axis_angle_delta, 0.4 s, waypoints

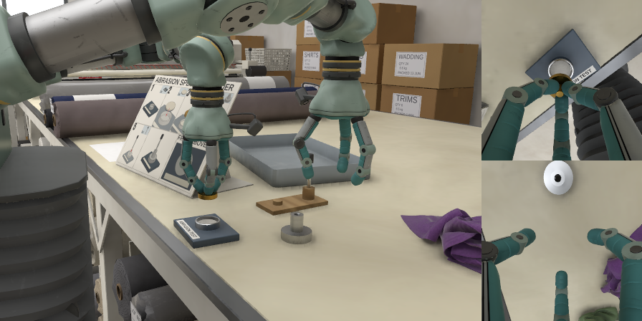R 619 -129 148, 0 0 -100, 97 -25 0, 72, tips 0 -45 147, 38 22 147, -38 22 147. L 441 24 95, 0 0 -100, -8 -100 0, 6, tips 0 9 146, 11 -6 146, -10 -6 146. Base. Camera 227 -770 339, 32 92 -23, 94 -33 1

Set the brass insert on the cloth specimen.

right position: 0.0 0.0 0.0; gripper: 7.2; thumb: 0.0 0.0 0.0; index: 0.0 0.0 0.0; middle: 0.0 0.0 0.0
left position: 0.0 -0.2 -4.8; rotation: -0.91 -0.40 -0.09 0.1; gripper: 0.0; thumb: 0.0 -1.2 -0.7; index: -1.6 1.0 -1.0; middle: 1.6 0.7 -1.0
base: 0.0 0.0 0.0
